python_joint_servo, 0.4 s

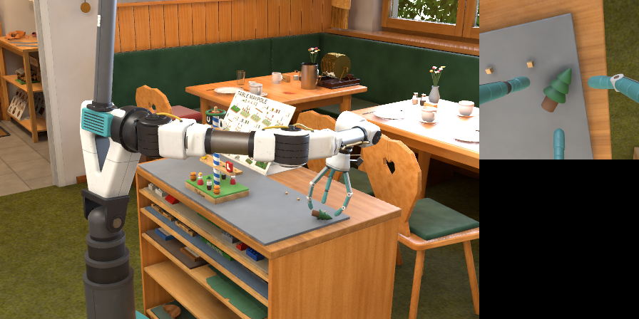R joints 99 65 -97 67 -76 92 -35, 568 -442 820, -14 20 -97, -80 -60 0, 84, tips 0 -49 199, 42 24 200, -42 24 199. Torso joints 241. Base. Camera -987 -1546 1628, 68 66 -32, 69 -72 0
arm.servo_j([1.729, 1.140, -1.693, 1.177, -1.326, 1.610, -0.616])
arm.gripper.move(0.084)
arm.move_thumb(0.000, -0.049, 0.199)
arm.move_index(0.042, 0.024, 0.200)
arm.move_middle(-0.042, 0.024, 0.199)
torso.move(0.241)
base.move(0.000, 0.000, 0.000)

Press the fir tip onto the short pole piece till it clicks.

arm.servo_j([1.679, 1.133, -1.696, 1.174, -1.312, 1.572, -0.632])
arm.gripper.move(0.060)
arm.move_thumb(0.000, -0.035, 0.199)
arm.move_index(0.031, 0.017, 0.200)
arm.move_middle(-0.031, 0.017, 0.199)
